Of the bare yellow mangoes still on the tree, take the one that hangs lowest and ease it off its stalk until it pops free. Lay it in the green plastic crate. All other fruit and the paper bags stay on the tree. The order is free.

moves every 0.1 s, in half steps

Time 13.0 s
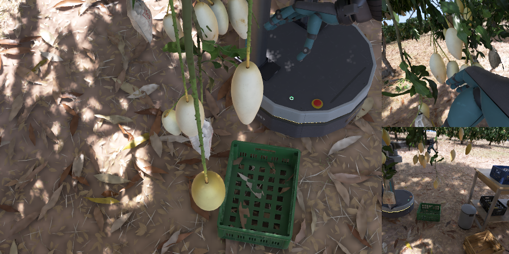C560 R536722435437566458439492579093t515490622i521603619m504605623r487605619l472601598e590699460

R502500499
R502502499
R504506498e500506500
R504512498e500512500
R504520498e500520500
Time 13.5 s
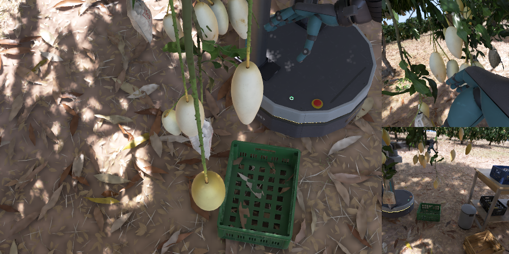C560 R536724435437566458439492579093t515490622i521603619m504605623r487605619l472601598e590700460

R502526499e500528500
R502532499e500534500
R502538499e500538500
R504544498e500542500
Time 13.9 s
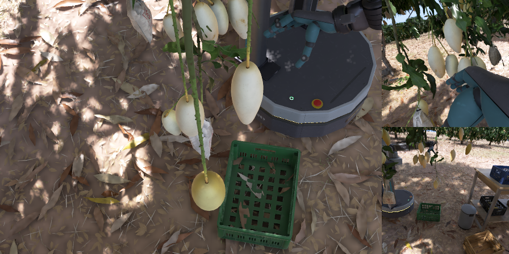C560 R536731435437566458439492579093t515490622i521603619m504605623r487605619l472601598e590707460

R504546498e500546500
R502546499e500546500
R502540499e498542501
R502542499e500544500
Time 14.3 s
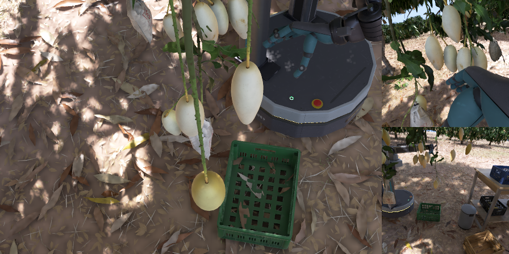C560 R536740435437566458439492579093t515490622i521603619m504605623r487605619l472601598e590716460

R502546499e500546500
R502542499e500542500
R504538498e500538500
R504538498e500540500
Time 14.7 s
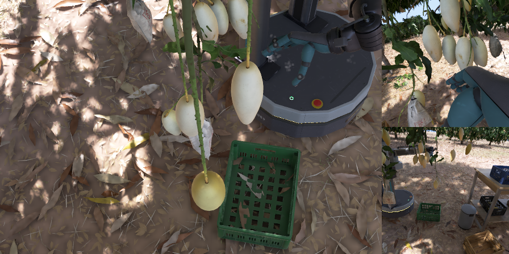C560 R536749435437566458439492579093t515490622i521603619m504605623r487605619l472601598e590725460

R502542499e500542500
R502538499e500538500
R502532499e500534500
R504538498e500538500
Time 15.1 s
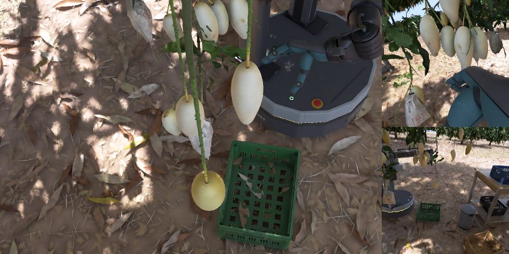C560 R536758435437566458439492579093t515490622i521603619m504605623r487605619l472601598e590733460

R502536499e500538500
R502540499e500542500
R502544499e500546500
R502550499e500550500
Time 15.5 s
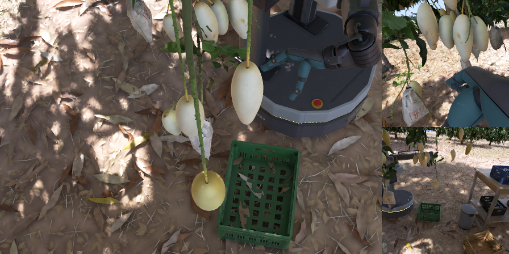C560 R536766435437566458439492579093t515490622i521603619m504605623r487605619l472601598e590742460

R502544499e500546500
R502546499e500546500
R504542498e500544500
R504542498e500542500
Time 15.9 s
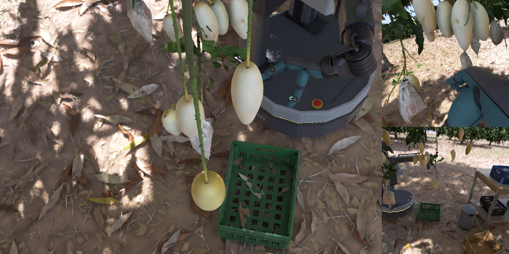C560 R536776435437566458439492579093t515490622i521603619m504605623r487605619l472601598e590752460

R502544499e500544500
R502540499e500540500
R502536499e500538500
R502540499e500542500
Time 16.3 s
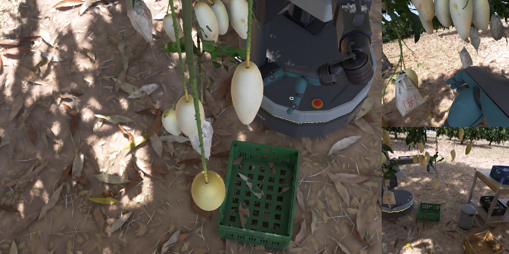C560 R536785435437566458439492579093t515490622i521603619m504605623r487605619l472601598e590761460

R502544499e500546500
R502546499e500546500
R502544499e500544500
R502540499e500542500
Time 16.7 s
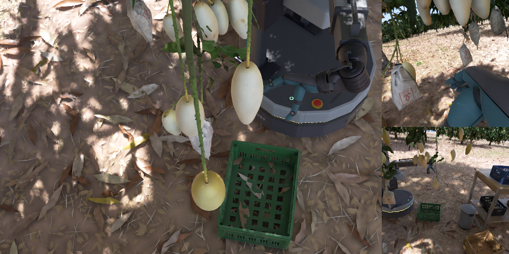C560 R536794435437566458439492579093t515490622i521603619m504605623r487605619l472601598e590770460

R502542499e500542500
R503544501e501544502
R502544499e500544500
R502540499e500540500
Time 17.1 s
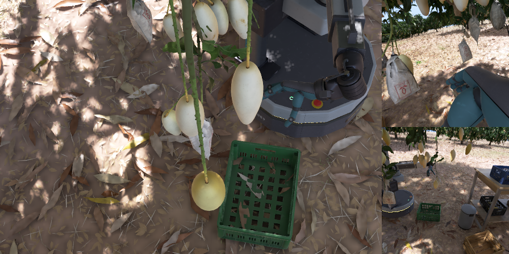C560 R536803435437566458439492579093t515490622i521603619m504605623r487605619l472601598e590779460

R502536499e500538500
R502538499e500540500
R502546499e500546500
R502544499e500544500
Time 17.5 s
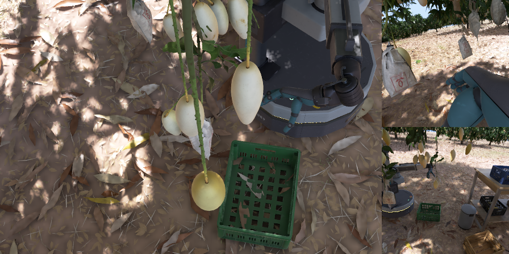C560 R536812435437566458439492579093t515490622i521603619m504605623r487605619l472601598e590788460

R502540499e500540500
R502536499e500536500
R502530499e500532500
R502524499e500528500
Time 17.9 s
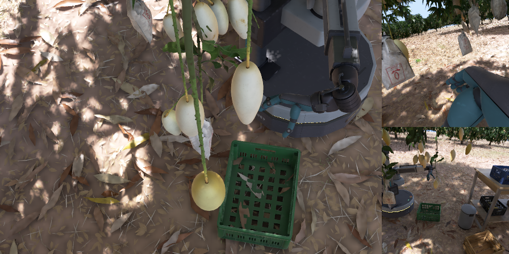C560 R536820435437566458439492579093t515490622i521603619m504605623r487605619l472601598e590796460

R502518499
R502510499
hold
R502504499
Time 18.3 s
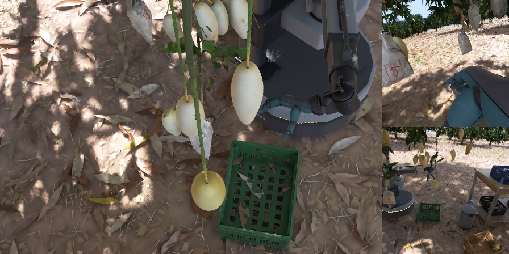C560 R536822435437566458439492579093t515490622i521603619m504605623r487605619l472601598e590798460

hold
hold
R498500501
R476494505498496501500t500504500i500497501m500496500r500496500l500498501
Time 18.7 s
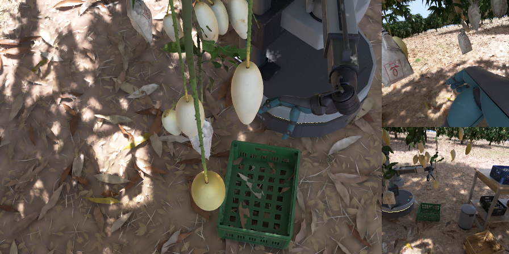C560 R536822435437566458439492579093t515490622i521603619m504605623r487605619l472601598e590798460

R449486510496492502500t500507500i500494502m500493500r500493500l500495503
R427480515495488503500t500510500i500491503m500490500r500490500l500493504
R413476519493486504500t500510500i500490503m500489500r500490500l500493503
R405474521491484505500t500505500i500498500m500498500r500495500
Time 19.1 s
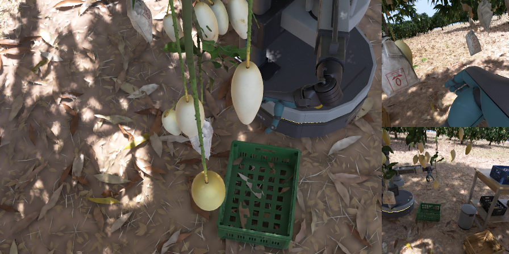C560 R522818438440564451433494574079t515500622i521594622m504594623r488595620l472594602e578796467

R404472522492484506500t501521499i500490501m500494500r500496500l500497501
R404474524492484506500t500501500i500498501m500498500r500499500l500501500
R404474526491482505500t500504500i500496501m500497500r500498500
R404474533489482505500t500493500i500502500l501498501
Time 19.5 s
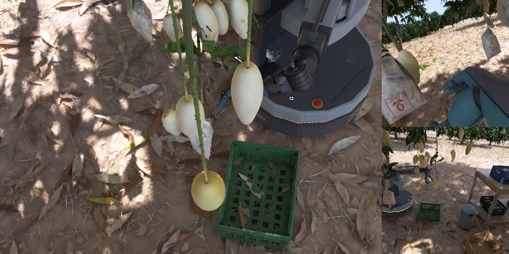C560 R502813442445559440425496566066t515509622i521589623m504591623r488591620l472593603e561793478

R406474536490482507500
R406476536488480508500l500498501
R408474531487480509500
R414472517483480511500
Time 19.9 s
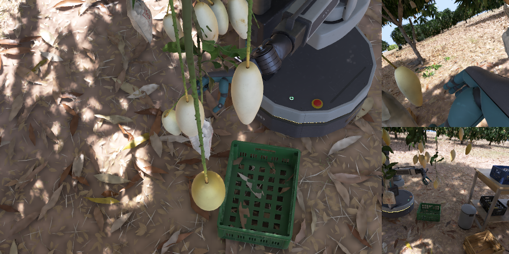C560 R482808449452551428416498554070t515505622i521590623m504590623r488591620l472591604e544792491

R424470500482480509500
R439468486484482508500
R452466480483484506500
R466470477487488505500
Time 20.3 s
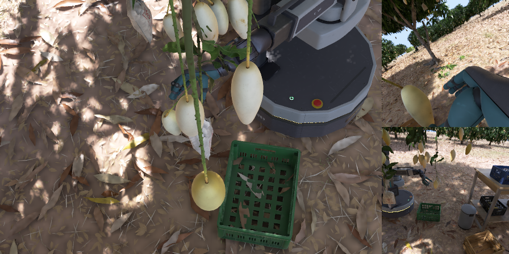C560 R468801447460539417410499543070t515505622i521590623m504590623r488591620l472591604e531791495

R476474479490492503500
R487484487495496503500
R496492496496498502500
hold
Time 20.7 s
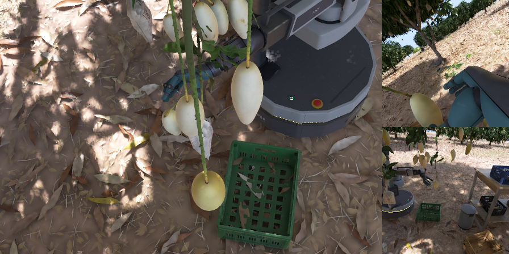C560 R465797444463534414408500539070t515505622i521590623m504590623r488591620l472591604e526790494

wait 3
R504498498
hold
R504498498
hold
hold
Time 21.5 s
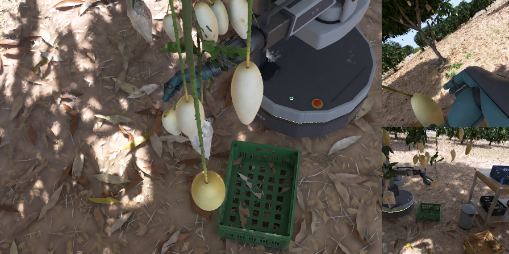C560 R465797443463534414408500539070t515505622i521590623m504590623r488591620l472591604e527790494

R495502482
R487506466
R482506455
R483506457
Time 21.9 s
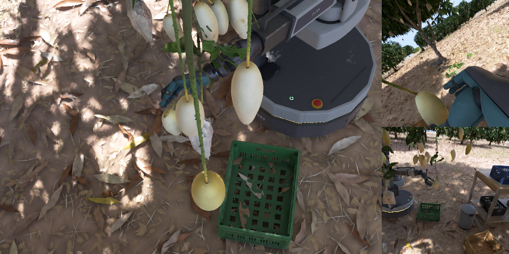C560 R463798438463534414408500539070t515505622i521590623m504590623r488591620l472591604e524790489

R485506458
R488504463
R489502470
R492502475
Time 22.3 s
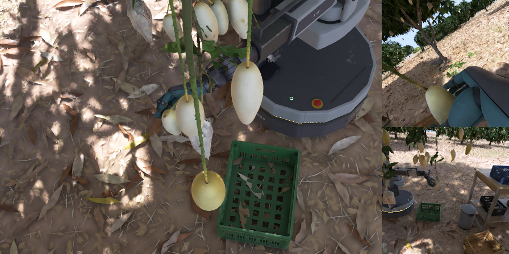C560 R459800430463534414408500539070t515505622i521590623m504590623r488591620l472591604e520791481

R495500485
hold
hold
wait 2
Rt500502500i500498500m500498500l500499501
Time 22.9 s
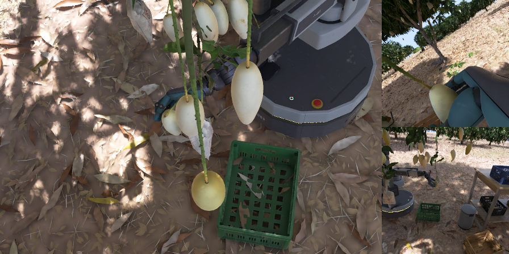C560 R458800428463534414408500539070t515505622i521590623m504590623r488591620l472591604e519791479

Rt500505500i500495500m500495500r500496500l500496501
Ri500494500
Ri500493500m500495500r500496500
Rt500502500i500493500m500495500r500496500l500501500
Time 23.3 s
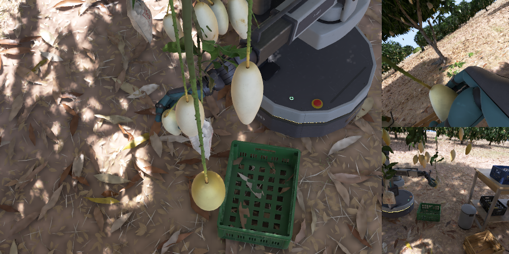C560 R458800428463534414408500539058t516510622i521582623m504584623r488586620l472587605e519791480

Ri500493500m500495500r500496500
Rt499502500i500494500m500495500r500496500
Rt499503500i500495500m500495500r500496500l501497501
Rt500504500i500495500m500495500r500495500l501496501
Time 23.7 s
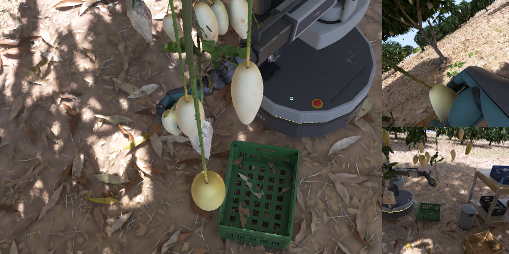C560 R458800428463534414408500539048t515513622i521575623m504578623r488581620l472586605e519791480

Rt500504500i500496500m500494500r500495500l500496501
Rt500504500i500496500m500494500r500495500l500496501
Rt500503500i500497500m500494500r500495500l500499500
Rt500503500i500497500m500494500r500494500l500499500
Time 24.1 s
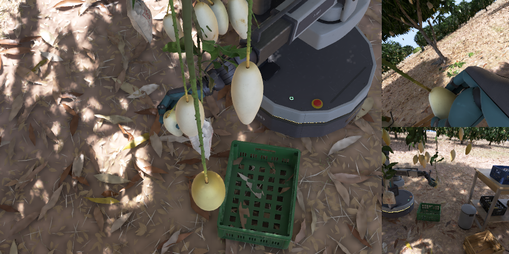C560 R458800428463534414408500539038t515517622i521570623m504570623r488575620l472582606e519791480

Rt500504500i500496500m500494500r500494500l500499500
Rt500505500i500500501m500494500r500494500l500501500
Rt500502499m500499499r500494500l500500501
Rt501516496i500493498m500497498r500494500l500497501
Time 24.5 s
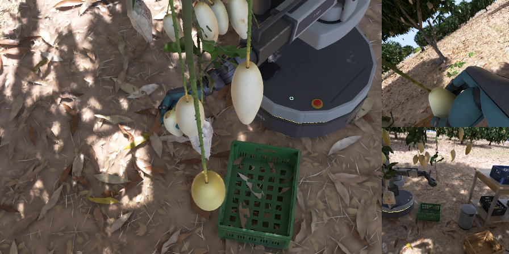C560 R458800428463534414408500539036t515518622i521570624m504568623r488567620l472582606e519791480

Rt502529491i499484496m500493497l500493501
Rt503536487i499480494m500489496l500490501
Rt503534487r500493498l500489501
Rt503534487i499481495m501487496r500492498l500489501
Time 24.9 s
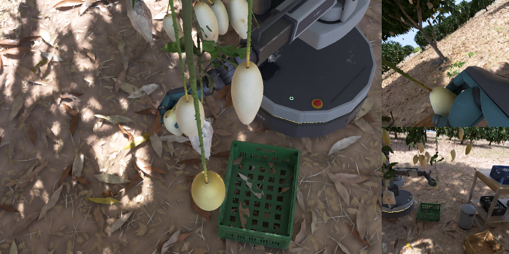C560 R458800428463534414408500539029t515523621i521566622m504566622r487564620l472570608e519791480

R502500499l500491500
R502502499500500500500
R500504500
R500506500
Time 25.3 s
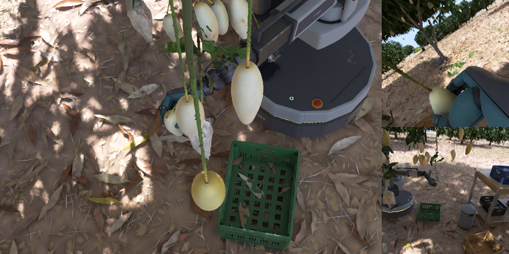C560 R459800428463534413408500539029t516522622i520566623m504565623r487562620l472563608e519791480

R497508499
R497512499
R495514498
R495518498t502535486m500491497
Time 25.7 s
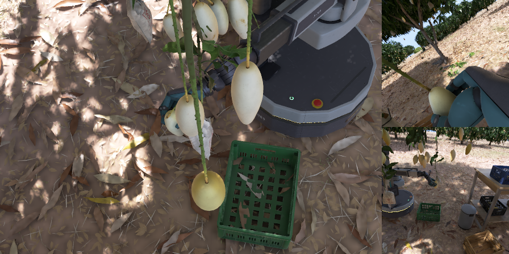C560 R459801428464533413408500539028t518521622i520565623m505564622r487561619l472563608e519792480

R492520497
R492520497t499536485
R497510499
R498512501
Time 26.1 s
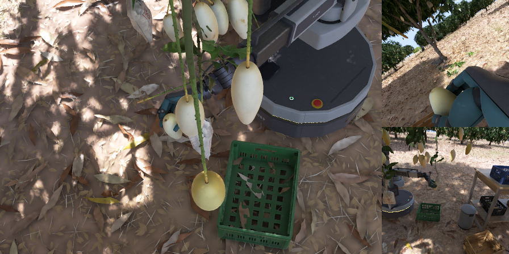C560 R457805428463534414408500539028t515522622i520566623m504565623r487563620l472563608e518795479

R497516499
R497516499t502534486m500489496r501493498
R497516499
R496514500
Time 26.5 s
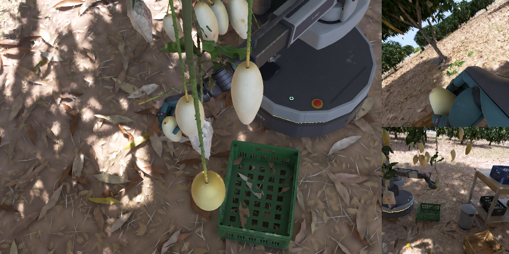C560 R456809428463534414408500539028t515522622i520566623m503565623r487563620l472563608e517799479

hold
hold
hold
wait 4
R506524512505498497500
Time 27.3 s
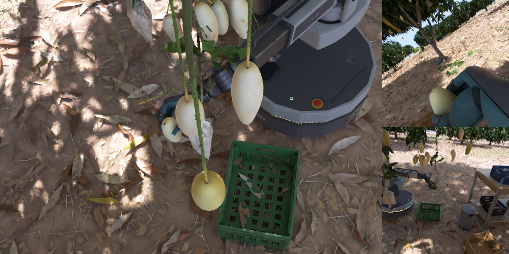C560 R455810428463534414408500539028t515522622i520566623m503565623r487563620l472563608e517799479

R509552527509498495500
R516574537512498494500
R521586537516498492500
R526594534518498491500t501534486
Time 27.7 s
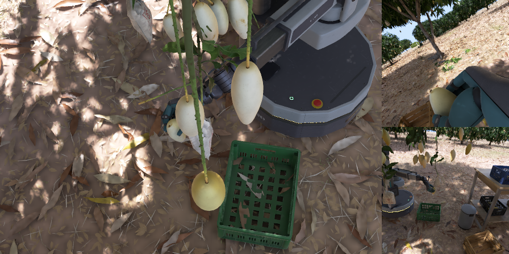C560 R458825434466543416407501538028t515522622i520566623m503565623r487563620l472563608e519808485

R531596531520498490500
R538594526521498489500
R541594519521498489500
R547594512521498489500
